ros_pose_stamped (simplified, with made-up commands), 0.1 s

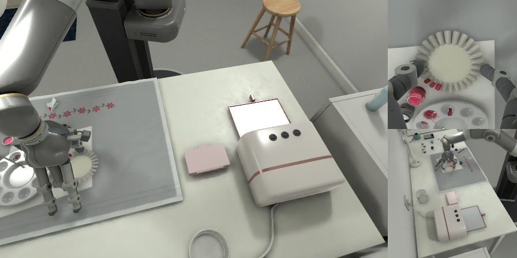R -10 -664 29, 4 -1 -100, 28 -96 2, 87, tips 0 -56 176, 30 125 157, 0 54 178, -30 124 158. Camera 353 -838 613, -7 51 -86, 99 16 2
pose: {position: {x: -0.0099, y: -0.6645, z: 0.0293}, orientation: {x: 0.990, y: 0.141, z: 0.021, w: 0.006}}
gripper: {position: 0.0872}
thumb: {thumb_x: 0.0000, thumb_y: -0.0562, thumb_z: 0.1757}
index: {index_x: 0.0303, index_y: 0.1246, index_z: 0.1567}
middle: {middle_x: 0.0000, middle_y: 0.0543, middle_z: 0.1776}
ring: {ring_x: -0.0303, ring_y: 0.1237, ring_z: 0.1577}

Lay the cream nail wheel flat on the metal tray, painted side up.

pose: {position: {x: -0.0101, y: -0.6642, z: 0.0273}, orientation: {x: 0.990, y: 0.141, z: 0.021, w: 0.006}}
gripper: {position: 0.0741}
thumb: {thumb_x: 0.0000, thumb_y: -0.0504, thumb_z: 0.1757}
index: {index_x: 0.0303, index_y: 0.1176, index_z: 0.1628}
middle: {middle_x: 0.0000, middle_y: 0.0453, middle_z: 0.1776}
ring: {ring_x: -0.0303, ring_y: 0.1172, ring_z: 0.1633}
